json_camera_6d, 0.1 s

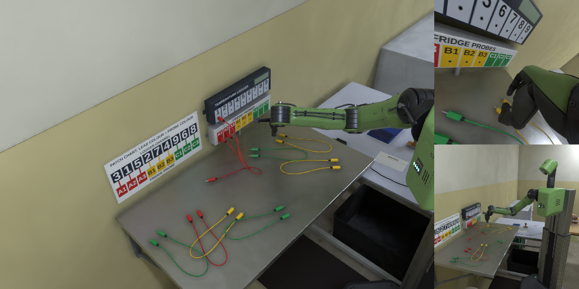R 233 -58 1503, 6 64 76, 15 -76 63, 9, tips 17 30 106, 18 64 108, 7 44 74, -10 40 66. Base. Camera 1030, -8 -76 -65
{"arm": {"position": [0.233, -0.058, 1.503], "rotation": [-0.987, -0.076, 0.143, 0.150, -0.763, 0.629], "gripper": 0.009, "thumb": [0.017, 0.030, 0.106], "index": [0.018, 0.064, 0.108], "middle": [0.007, 0.044, 0.074], "ring": [-0.010, 0.040, 0.066]}, "base": [0.000, 0.000, 0.000]}

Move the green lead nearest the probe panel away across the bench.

{"arm": {"position": [0.233, -0.058, 1.502], "rotation": [-0.987, -0.076, 0.143, 0.150, -0.764, 0.627], "gripper": 0.009, "thumb": [0.017, 0.030, 0.106], "index": [0.017, 0.064, 0.107], "middle": [0.007, 0.044, 0.073], "ring": [-0.010, 0.041, 0.066]}, "base": [0.000, 0.000, 0.054]}
